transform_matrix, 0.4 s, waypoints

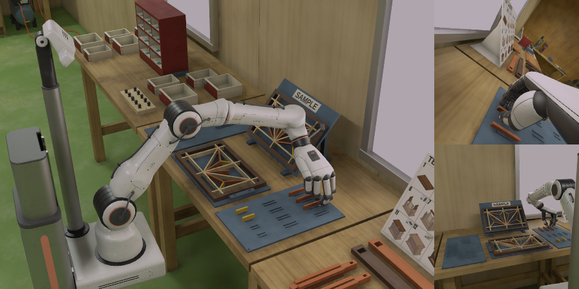R 746 -124 25, 1 -11 -99, 11 -99 11, 12, tips 21 50 177, 34 83 178, 9 83 178, -14 57 93, -30 55 84. Base. Camera -160 -1535 1233, 30 80 -51, 93 -36 -2
matrix: 0.994 0.108 0.008 0.746 0.108 -0.988 -0.106 -0.124 -0.003 0.106 -0.994 0.025; gripper: 0.012; thumb: 0.021 0.050 0.177; index: 0.034 0.083 0.178; middle: 0.009 0.083 0.178; ring: -0.014 0.057 0.093; little: -0.030 0.055 0.084
base: 0.000 0.000 0.000

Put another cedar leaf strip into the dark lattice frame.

matrix: 0.995 0.103 0.009 0.747 0.103 -0.989 -0.106 -0.124 -0.002 0.107 -0.994 0.025; gripper: 0.005; thumb: 0.021 0.054 0.177; index: 0.034 0.079 0.178; middle: 0.009 0.079 0.178; ring: -0.014 0.058 0.093
